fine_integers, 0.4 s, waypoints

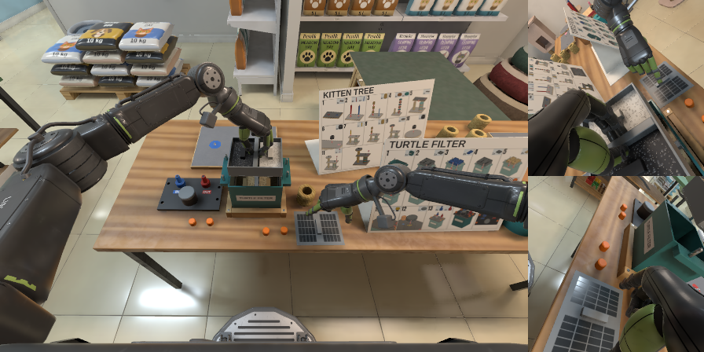R 412 -191 75, -1 0 -100, 21 98 -1, 72, tips 15 -12 123, 15 105 124, 6 44 74, -10 41 66, -21 39 59. L 534 20 228, -2 0 -100, 3 100 0, 7, tips 15 -35 124, 24 -57 125, 7 -57 126, -10 -43 56, -22 -42 51. Base. Head 0 52. Camera 100 -1 678, 61 0 -79, 0 -100 0
41247,-19064,7522,-3255,-31173,67,7192,1485,-1238,12257,1503,10548,12375,638,4359,7413,-958,4056,6592,-2138,3876,5945,53443,2026,22765,-437,-31253,-52,677,1481,-3528,12420,2371,-5714,12508,652,-5697,12554,-985,-4273,5553,-2206,-4198,5087,0,0,0,-4,9087

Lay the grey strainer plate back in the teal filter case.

41155,-17343,6916,-272,-31297,-80,7213,1475,-1269,12348,1500,10624,12349,639,4343,7383,-959,4061,6535,-2121,3870,5947,53438,2027,22826,-436,-31257,-63,0,1533,-5438,11718,2150,-4795,12119,564,-4711,12114,-993,-4290,5519,-2171,-4203,5102,4,0,-1,-3,9081
